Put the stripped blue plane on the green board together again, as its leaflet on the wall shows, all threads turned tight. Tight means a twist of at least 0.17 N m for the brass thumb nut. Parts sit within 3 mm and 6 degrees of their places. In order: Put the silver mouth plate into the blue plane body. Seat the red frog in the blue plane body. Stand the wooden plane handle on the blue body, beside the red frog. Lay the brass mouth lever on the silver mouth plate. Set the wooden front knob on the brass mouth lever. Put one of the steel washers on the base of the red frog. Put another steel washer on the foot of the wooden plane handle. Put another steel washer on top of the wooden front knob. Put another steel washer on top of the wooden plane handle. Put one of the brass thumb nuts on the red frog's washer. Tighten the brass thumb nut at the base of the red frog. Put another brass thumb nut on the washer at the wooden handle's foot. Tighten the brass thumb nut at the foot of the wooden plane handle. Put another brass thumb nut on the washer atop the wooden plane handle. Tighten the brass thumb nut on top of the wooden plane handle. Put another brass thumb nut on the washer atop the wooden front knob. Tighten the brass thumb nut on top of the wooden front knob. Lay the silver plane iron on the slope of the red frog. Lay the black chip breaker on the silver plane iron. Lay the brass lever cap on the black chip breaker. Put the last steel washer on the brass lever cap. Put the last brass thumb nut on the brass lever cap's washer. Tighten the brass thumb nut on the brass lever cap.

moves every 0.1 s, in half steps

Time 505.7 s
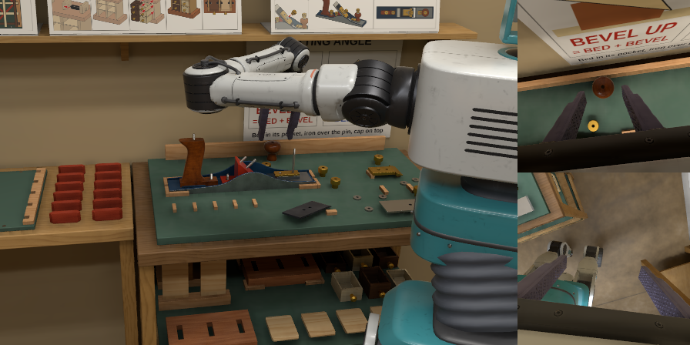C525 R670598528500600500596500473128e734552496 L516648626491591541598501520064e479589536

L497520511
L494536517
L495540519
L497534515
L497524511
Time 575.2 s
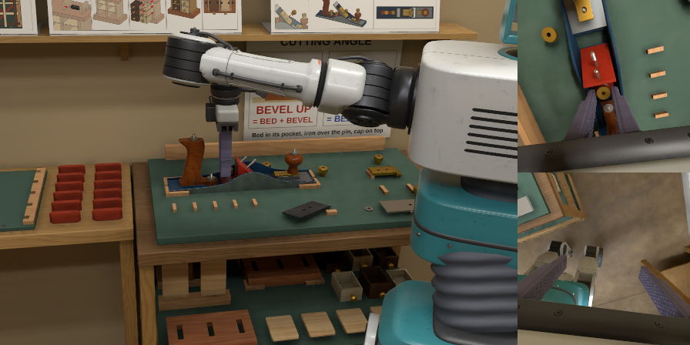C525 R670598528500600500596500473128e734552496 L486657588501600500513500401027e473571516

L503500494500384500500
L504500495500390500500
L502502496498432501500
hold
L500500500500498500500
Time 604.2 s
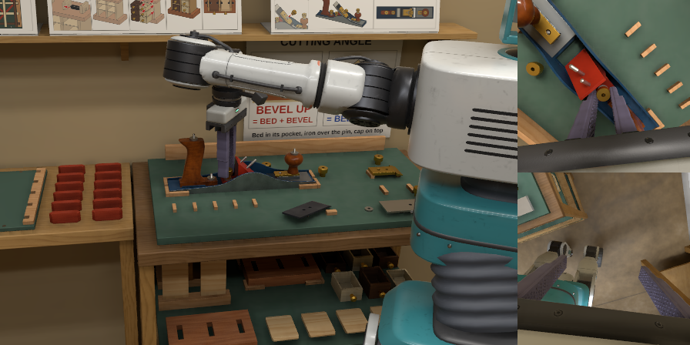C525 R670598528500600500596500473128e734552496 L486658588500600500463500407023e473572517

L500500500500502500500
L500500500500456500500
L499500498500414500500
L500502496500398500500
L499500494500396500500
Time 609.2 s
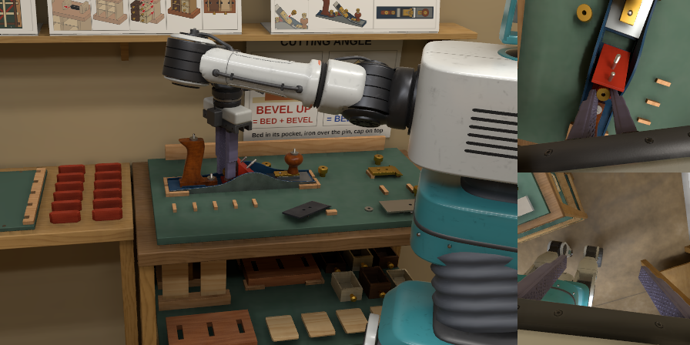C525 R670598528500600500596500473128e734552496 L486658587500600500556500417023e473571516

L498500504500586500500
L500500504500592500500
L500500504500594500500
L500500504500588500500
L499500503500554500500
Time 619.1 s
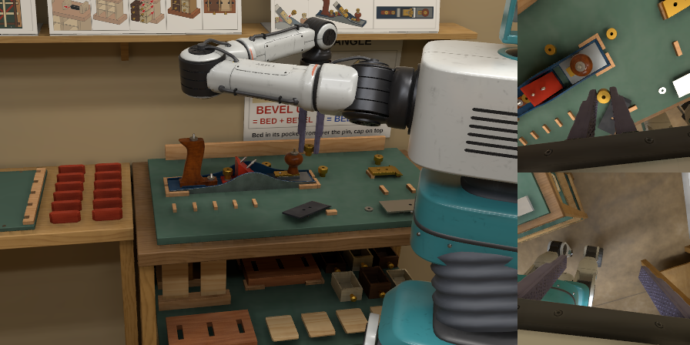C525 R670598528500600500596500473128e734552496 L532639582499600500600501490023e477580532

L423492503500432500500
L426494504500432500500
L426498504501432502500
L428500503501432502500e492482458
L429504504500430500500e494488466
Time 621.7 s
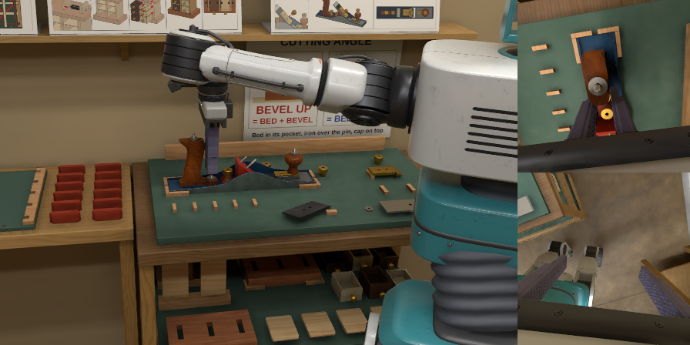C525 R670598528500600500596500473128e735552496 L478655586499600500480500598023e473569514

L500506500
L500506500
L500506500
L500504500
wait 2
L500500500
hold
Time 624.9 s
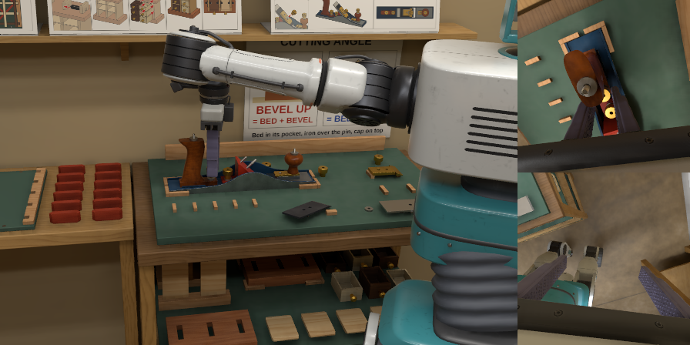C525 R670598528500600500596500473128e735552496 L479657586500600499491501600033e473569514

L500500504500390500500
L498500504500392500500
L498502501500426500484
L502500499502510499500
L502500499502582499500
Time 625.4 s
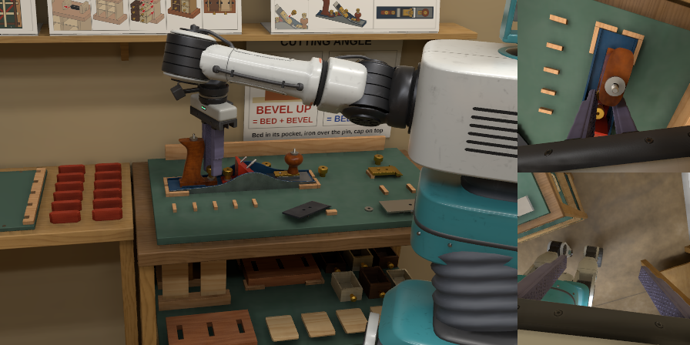C525 R670598528500600500596500473128e735552496 L479657586500600499450501586023e473569515

L501500497500606500500
L501500497500610500500
L500500496500610500500e499504494
L501500497500574500510
L500500500500488500504
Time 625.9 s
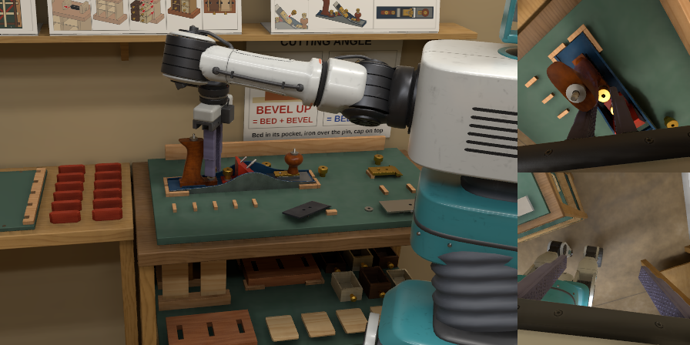C525 R670598528500600500596500473128e735552496 L479657586500600499530501595023e473569514

L501500502500420500500
L500500504500394500500
L499500505500390500500
L498502504500390500500
L499500503501426502490
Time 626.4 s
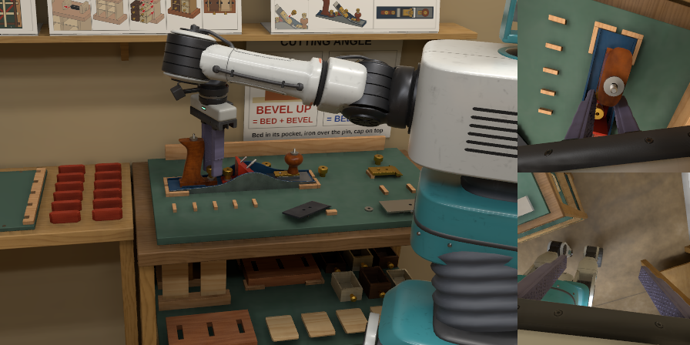C525 R670598528500600500596500473128e735552496 L478657587500600499442501582027e473569515

L502500499500512500500
L502500499502582499500
L501500497502606499500e499504494
L501500497500608500500
L500500496500610500500
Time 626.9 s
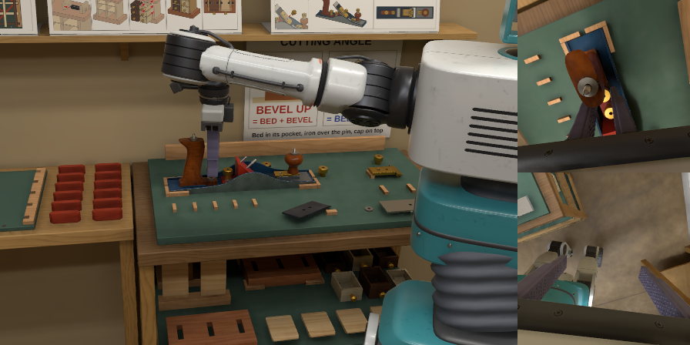C525 R670598528500600500596500473128e735552496 L479657586500600500510500599023e473569514

L501500497500576500510
L500500500500488500505
L501500502500418500500
L500500504500394500500
L500500504500390500500
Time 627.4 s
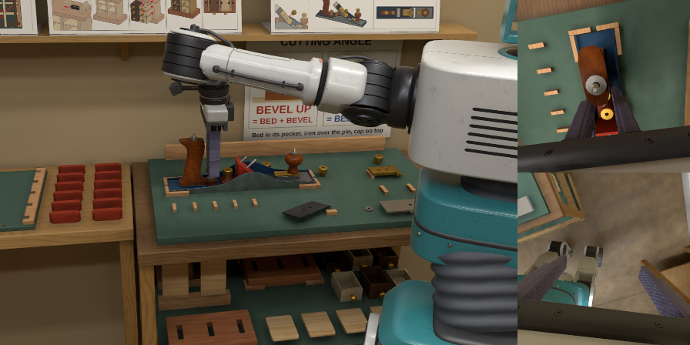C525 R670598528500600500596500473128e734552496 L479657586500600500471500596028e473569514

L498500504500390500500
L498500501500426500489
L500500500500512500500e499504498
L502500499500582500500
L501500497500606500500
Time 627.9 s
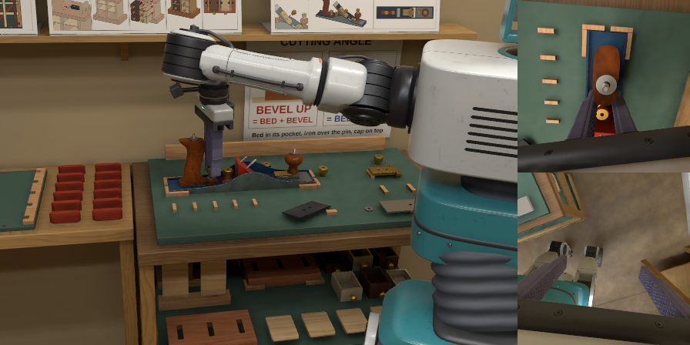C525 R670598528500600500596500473128e735552496 L479657586500600499469500595023e473569515

L501500497500608500500
L500500496500610500500
L501500497500576500510
L500500500500488500505
L501500502500418500500e499508503
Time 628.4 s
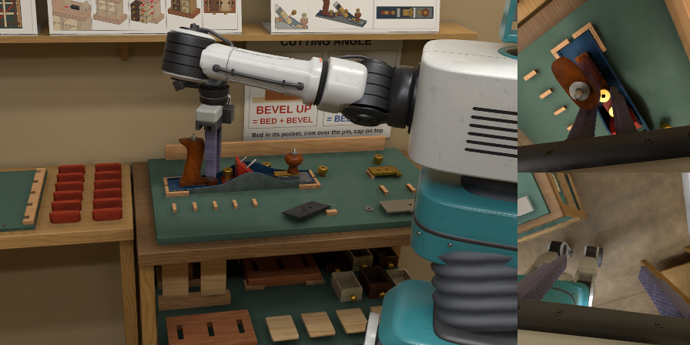C525 R670598528500600500596500473128e735552496 L479657586500600500512500599023e473568514

L500500504500394500500
L500500504500390500500
L498500504500390500500
L497500502500408500500
L498500501500452500500
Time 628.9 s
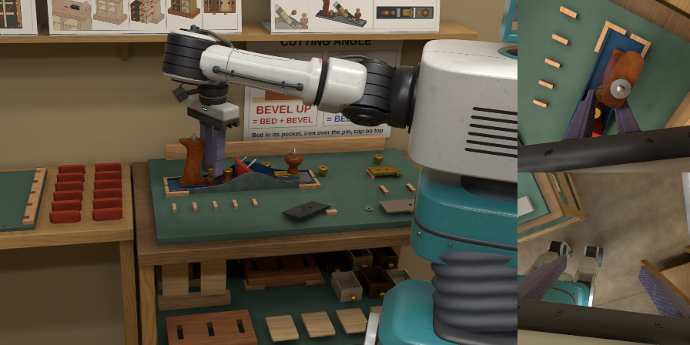C525 R670598528500600500596500473128e735552496 L478657587500600499427501569028e473569515

hold
L500500500500498500500
hold
hold
L502498499502548499489
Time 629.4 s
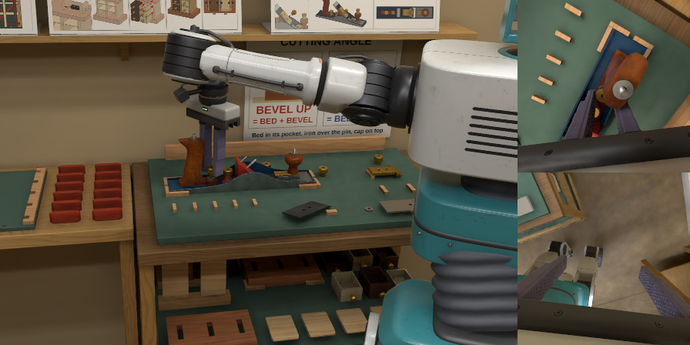C525 R670598528500600500596500473128e735552496 L478657587500600499429501571028e473569515

L503498498502594499500
L504500495500608500500
L502500496500608500500
L500500496500610500500e499504494
L500500496500594500505
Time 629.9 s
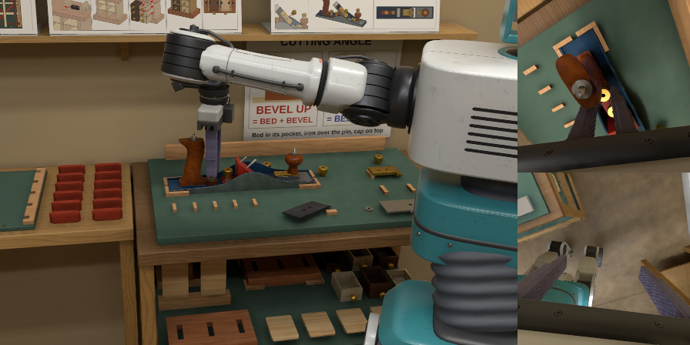C525 R670598528500600500596500473128e735552496 L479657586500600500523500597023e473569514

L500500500500516500500
L501500502500434500500
L500500504500398500500
L500500504500390500500
L499500503500390500500
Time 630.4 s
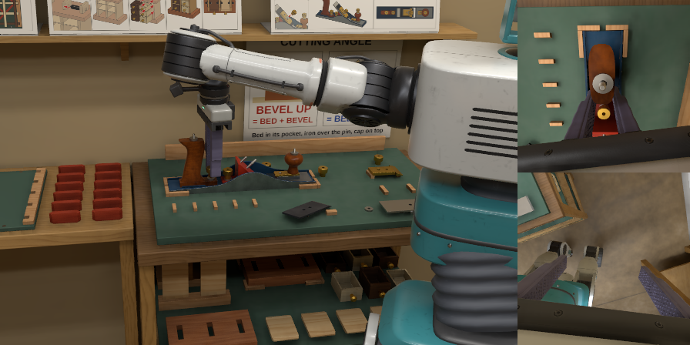C525 R670598528500600500596500473128e734552496 L479657586500600500457500590028e473569514

L498500504500406500489
L498500501500484500500
L501500497500566500500e499504498
L502500496500602500500
L501500495500610500500
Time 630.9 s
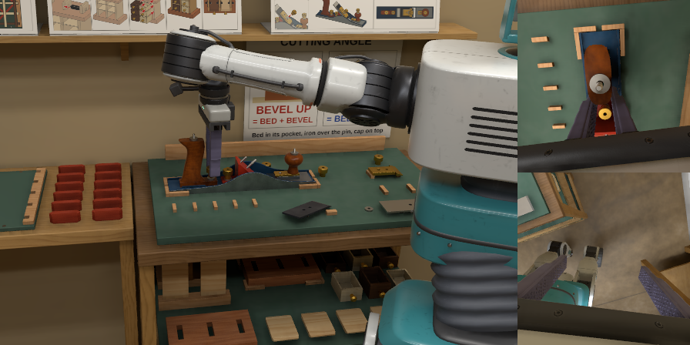C525 R670598528500600500596500473128e735552496 L479657586500600500483500598023e473569514

L500500496500610500500
L500500496500594500510
L500500500500516500505
L501500502500434500500
L499500503500398500500e499508503
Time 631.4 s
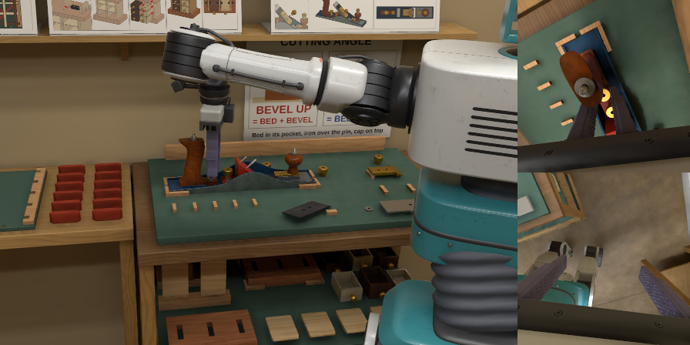C525 R670598528500600500596500473128e735552496 L479657586500600500497500600032e473568514

L499500503500390500500
L499500505500390500500
L498500504500406500489
L500500500500484500500
L501500497500566500500
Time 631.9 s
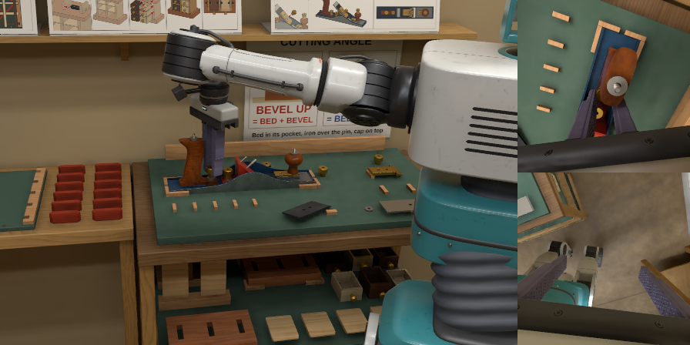C525 R670598528500600500596500473128e735552496 L479657587500600499445500583023e473569515

L502500496500602500500
L500500496500610500500
L500500496500610500500
L500500496500594500510
L500500500500516500505
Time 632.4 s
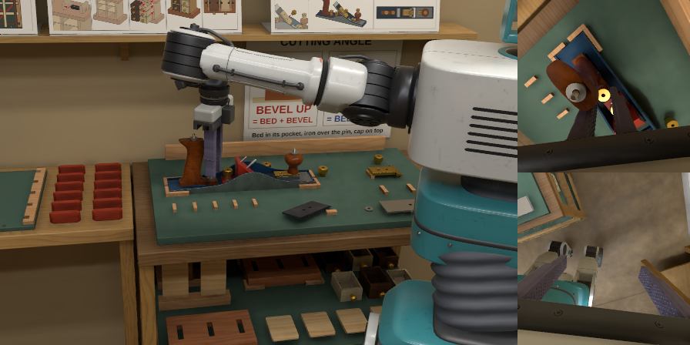C525 R670598528500600500596500473128e735552496 L479657586500600500531500595024e473568514

L501500502500434500500e499508503
L500500504500398500500
L500500504500390500500
L499500503500390500500
L498500504500406500489
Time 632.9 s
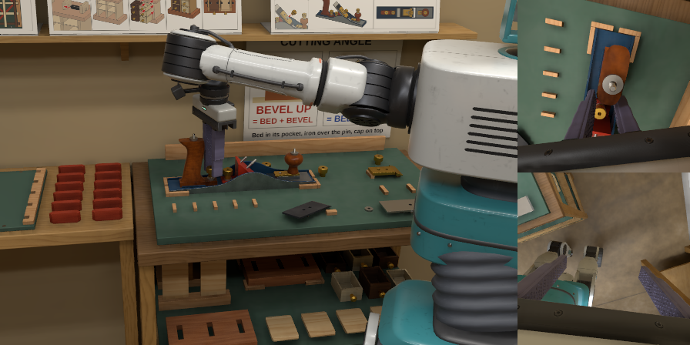C525 R670598528500600500596500473128e735552496 L479657586500600499448501585028e473569515

L498500501500484500500
L501500497502566499500
L502500496502604499500
L500500496500610500500
L500500496500610500500e499506498
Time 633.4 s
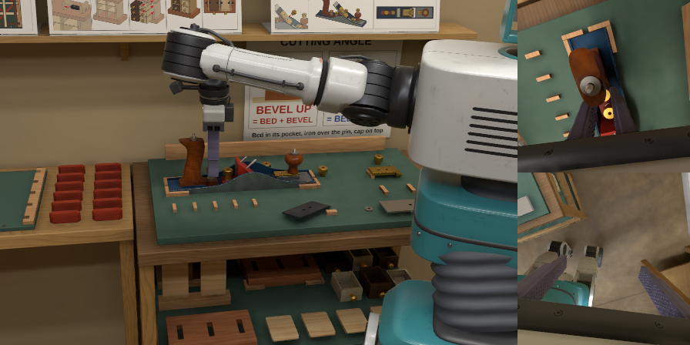C525 R670598528500600500596500473128e735552496 L479657586500600500504500600023e473569514

L500500496500594500510
L500500500500516500505
L501500502500434500500
L500500504500396500500
L500500504500390500500
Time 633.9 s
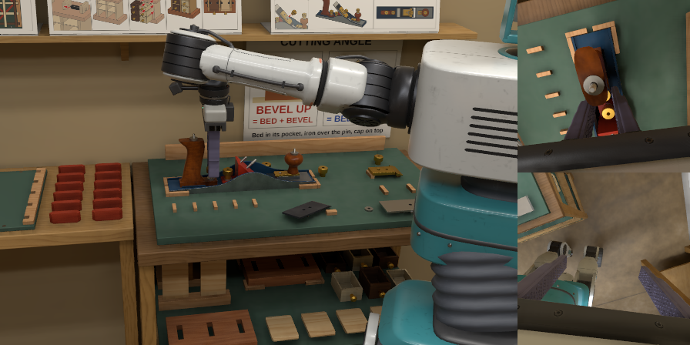C525 R670598528500600500596500473128e735552496 L479657586500600500476500597028e473569514

L498500504500390500500
L498500504500406500489
L501500502500484500500
L502500499500566500500
L502502496500604500500e499504498
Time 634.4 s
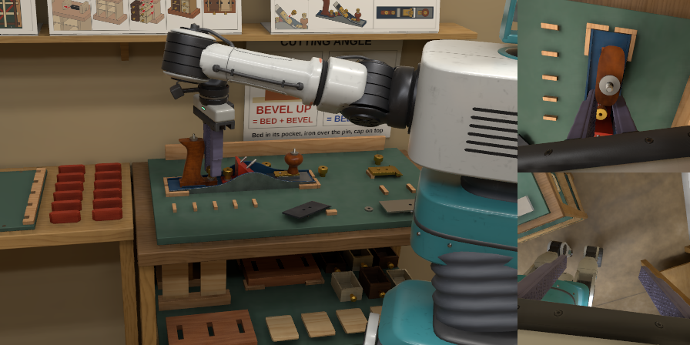C525 R670598528500600500596500473128e734552496 L479657586500600500463500593023e473569515

L502502496500610500500
L502502496500610500500
L501502497500594500510
L502502499500516500504
L501500502500434500500
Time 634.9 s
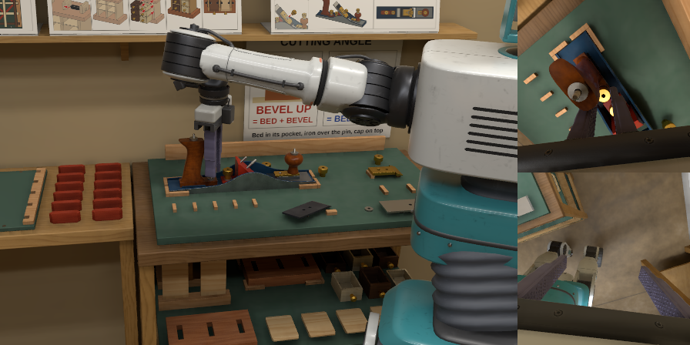C525 R670598528500600500596500473128e735552496 L479657586500600500518500598027e473569514

L502502503500398500500e499508503
L499500503500390500500
L498500504500390500500
L498500504500398500500
L498500504500436500500
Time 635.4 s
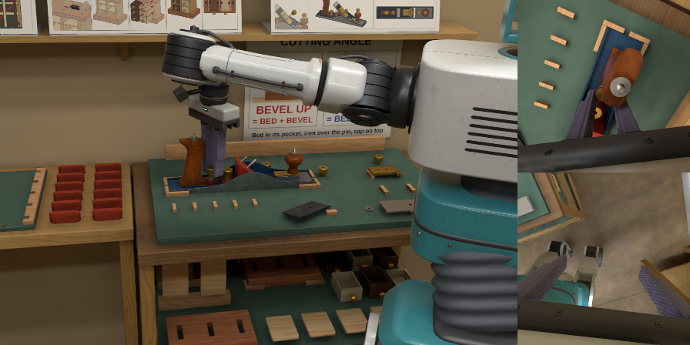C525 R670598528500600500596500473128e735552496 L479657587500600499429500570027e473570515

hold
hold
hold
L501498497500546500490
L502498496500592500500
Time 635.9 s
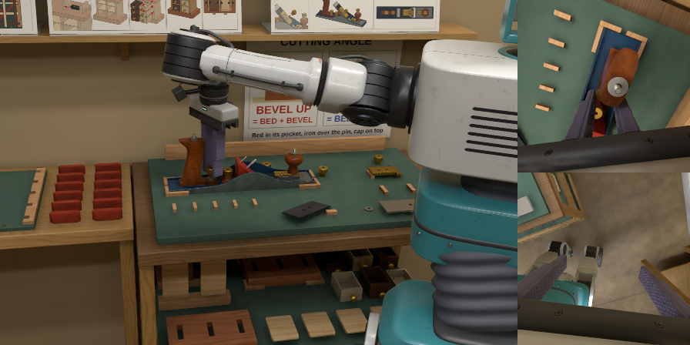C525 R670598528500600500596500473128e735552496 L479657586500600499444501583027e473569515

L501498495500608500500
L500500496500610500500
L500500496500610500500
L500500496500594500505
L499500498500516500500e499506498
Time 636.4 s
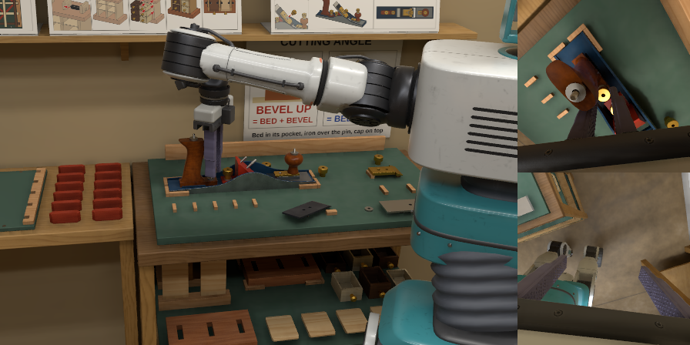C525 R670598528500600500596500473128e735552496 L479657586499600500531500595023e473568514

L501500502500434500500
L499500503500398500500
L500500504500390500500
L500500504500390500500
L498500504500406500489
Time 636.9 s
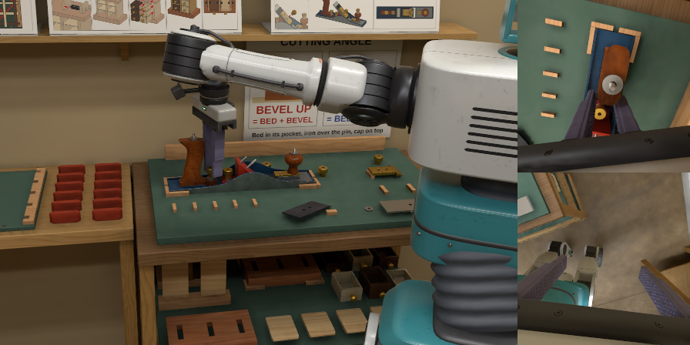C525 R670598528500600500596500473128e735552496 L479657586500600499440501580028e473569515

L498500501502484499500
L501500497502566499500
L502500496500602500500
L502500496500608500500e499504498
L501500495500610500500
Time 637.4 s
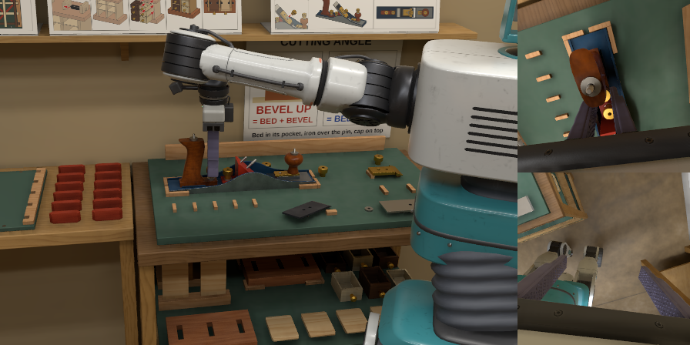C525 R670598528500600500596500473128e735552496 L479657586500600500504500600023e473569514

L501500495500594500505
L502500499500516500500
L503500501500434500500
L501500502500398500500
L500500504500390500500
